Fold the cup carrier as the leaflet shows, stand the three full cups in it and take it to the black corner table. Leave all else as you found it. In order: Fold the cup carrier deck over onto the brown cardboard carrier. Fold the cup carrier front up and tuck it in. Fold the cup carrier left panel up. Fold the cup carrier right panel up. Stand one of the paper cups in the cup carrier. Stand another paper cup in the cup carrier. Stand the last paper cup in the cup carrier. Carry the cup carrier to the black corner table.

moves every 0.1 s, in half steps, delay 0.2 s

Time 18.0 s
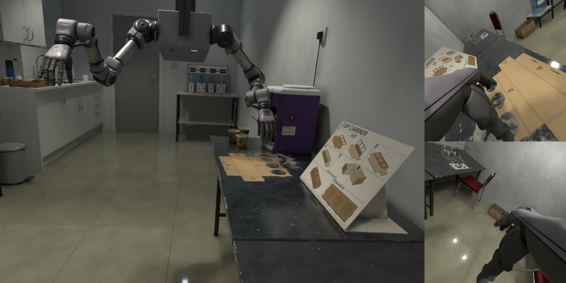C515 R359521520500600500505500400096t515488623i526605624m505606625r484606622l460602603e364517612 L565581597500600500494500600096t515512623i526395624m505394625r484394622l460398603e568514700

hold
Lm500502500
Lm500519499r501511501l500502501
Lm500544485r504542494l505524507
Li500501500m500556462r505564467l511553495
Lm500543456r504553447l512561468
Lm500520467r501525456l508541453
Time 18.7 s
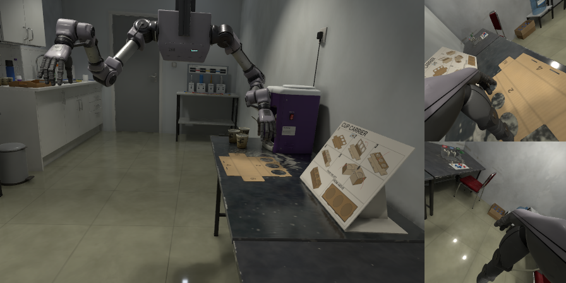C515 R359521520500600500505500400096t515488623i526605624m505606625r484606622l460602603e364517612 L565581597500600500494500600087t515512623i526395624m505425619r486420621l463411608e568514700

Lr500505477l502513464
Lm500502493r500501493l499499484
Lm500500495r500500495l500499494
Rm500498500 Lr500499496l500500496
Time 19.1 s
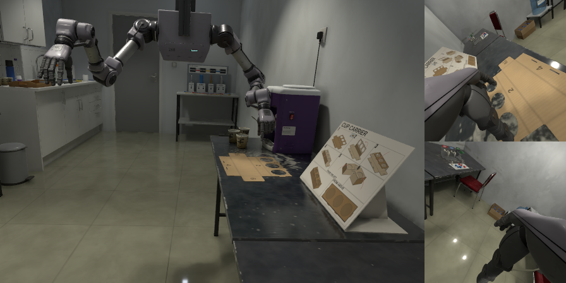C515 R359521520500600500505500400096t515488623i526605624m505606625r484606622l460602603e364517612 L565581597500600500494500600071t515512623i526396624m505457578r489461570l473463564e568514700

Rm500481499r501490501l500498501
Rm500456485r504458494l505476507
Rm500444462r505436467l511447495
Ri500499500m500457456r504447447l512439468
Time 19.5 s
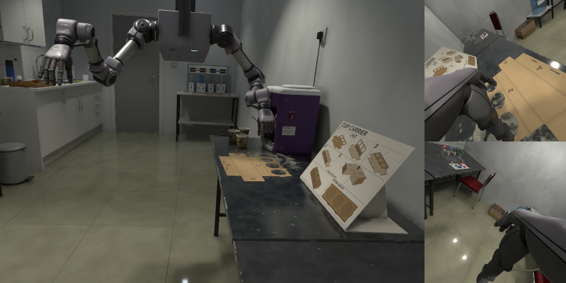C515 R359521520500600500505500400096t515488623i526605624m505596625r484601622l461601604e364517612 L565581597500600500494500600071t515512623i526396624m505456574r489460567l473463560e568514700

Rm500480467r501475455l508459453
Rr500495477l502487464
Ri500501500m500498493r500499493l499501484
Ri500499500m500500495r500500495l500501494 Li500501501
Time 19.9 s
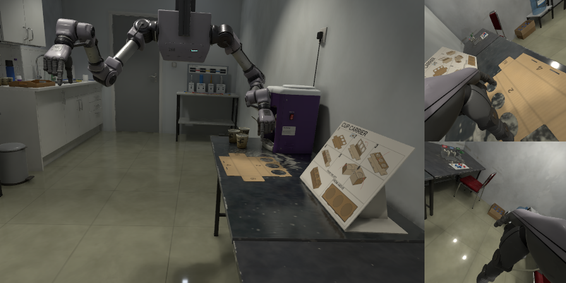C515 R359521520500600500505500400071t515488623i526604625m505544580r489540572l473536571e364517612 L565581597500600500494500600071t515512623i526396624m505456574r489460566l473463560e568514700

R501504498t500503501i499492501l500500496 Lt500497501i499508501
R506508494497502501500t500507501 L498502499496498499500t500493501i499509501
R517524489491506499500t500510501i499493500 L495506497488496500500t500490501
R529544481482512498500t500505501i500496500 L489512495481492500500t500494501i500504500
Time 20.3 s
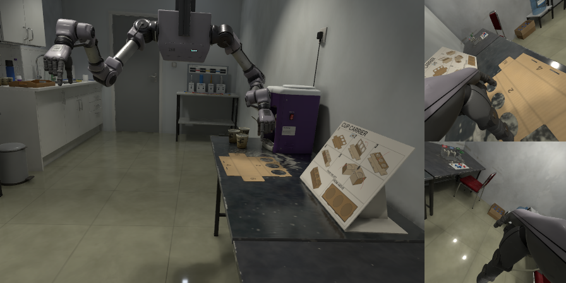C515 R359521520500600500505500400068t515489623i525600625m505544574r489540567l473537560e365517612 L565581597500600500494500600068t515511623i525400626m505456574r489460566l473463560e568514700

R536560478476516501500t500509502i499487501m500500499r500500498l500500499 L483510489472490498500t500495500i500503500
R537568477473518501500t500501500i500498500m500500501r500500499 L479508484468490498500t500497501i500505501r500500499
R533568483470520502500t500502500i500496500m500499500 L474504481466492497500t500490501i499510501m500500498r500500497l500500498
R529568493469522503500t500510500i499492500m500500498r500500499l500500499 L469500477467496495500t500499500i500499500m500500501r500500499l500500499
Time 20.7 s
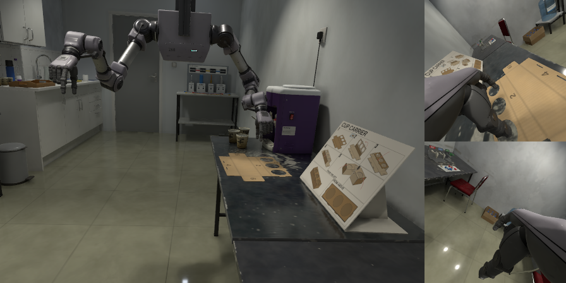C515 R365530516500599487497487401053t515499625i524589626m505544574r489540565l473537559e371523616 L563582594501599485489515598056t515502625i525407626m505456574r489460566l473463560e560519704

R523562501470520506500t500501499i500503500m500500499r500500501l500500501 L461496472467500495500t500497500i500503500m500500499
R520560506470518506500m500500501l500500501 L455492466467504495500t500504499i501495499m500500501r500500502l500500501
R518554509470516509500t500495499 L445490459471508497500t500502499
R518550517469512511500m500500501 L439490455472512498500
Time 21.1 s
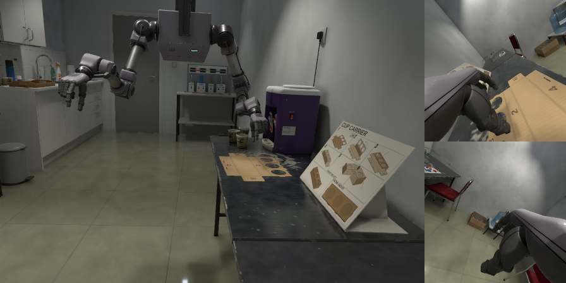C515 R370543514494594467484467407047t515504625i524588626m505543573r489540565l473537559e383533626 L556582588505593463487538592049t515498625i524410626m505456574r489460565l473463559e546526707

R518540517475506510500 L445490456477512499500e457526474
R519532515480500508500 L450494463484512499500
R517524511483498508500 L454496467488514500500
R521522512483494508500 L452494464488516500500
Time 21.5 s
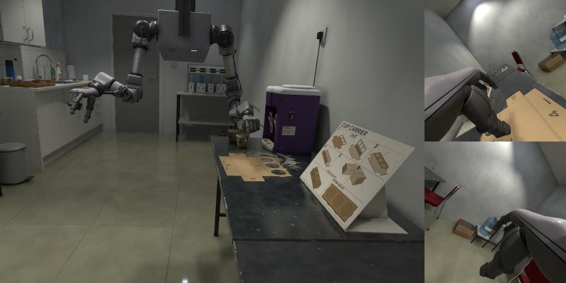C515 R374553516485585449481447417053t515500624i525593626m505543574r489540566l473537560e393540640 L543580578503584446496554584053t515500624i525408626m505456574r489460566l473463559e532533701

R529524514481490507500 L442494457488518500500
R542528516481482507500 L429496451490522501500
R552532515484476506500 L421496445492526502500
R554526512487472506500 L428498450494526501500
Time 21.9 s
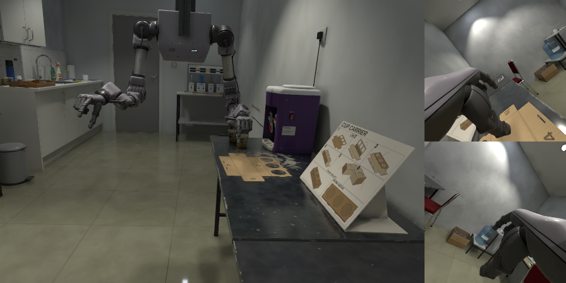C515 R380558519484577438489436424053t515500624i525593626m505543574r489540566l473537560e395541647 L531578569496579439507561579053t515500624i525408626m505456574r489460566l473463559e527537694

R545520508492476502500 L445500459497520501500
R533512505493482500500e489498509 L458502470497516501500
R528512504497484501500e473498504 L466500475500512500500
R529518507500482500500 L466500475500512500500
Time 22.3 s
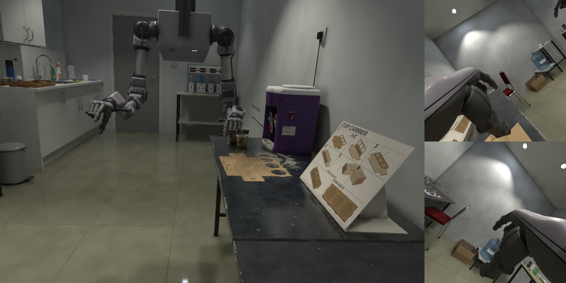C515 R389561520492572431502431428053t515500624i525593626m505543574r489540566l473537560e396542651 L519578561488578438517563576053t515500624i525408626m505456574r489460566l473463559e524540686

R538518508501476498500 L454502467502516501500
R554522509501470498500 L438502456503522499500
R560524511506464499500 L424500445506526499500
R563524513510462499500 L419500442507528497500
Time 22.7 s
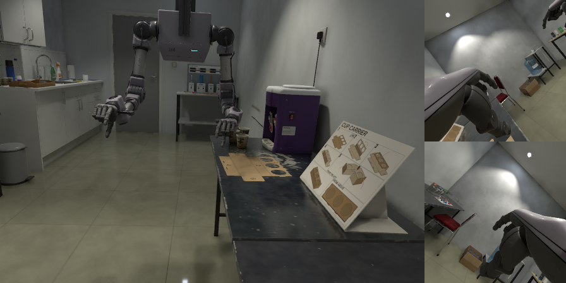C515 R399565522503572431514431429053t515500624i525593626m505543574r489540566l473537560e392542651 L508579554481578440526563573053t515500624i525408626m505456574r489460566l473463559e521542677

R558522514513464502500 L420500443509528497500
R555522515516464501500 L419500444513526494500
R553518514519466500500 L422498444514524493500
R547514512522468503500 L423494442514524493500
